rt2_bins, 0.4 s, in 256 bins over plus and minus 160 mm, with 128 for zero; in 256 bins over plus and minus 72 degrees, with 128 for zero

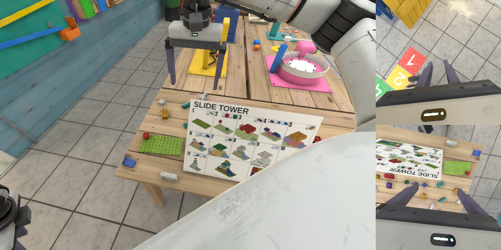R 501 -259 319, 0 0 -100, 64 76 0, 128. L 373 355 89, -2 39 -92, 100 4 0, 37. Base. Head -29 50. Camera 137 -37 611, 56 -31 -77, -48 -88 0

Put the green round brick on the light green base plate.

0 134 97 120 126 126 101 80 128 128 128 128 128 128 181 128 128 128 128 128
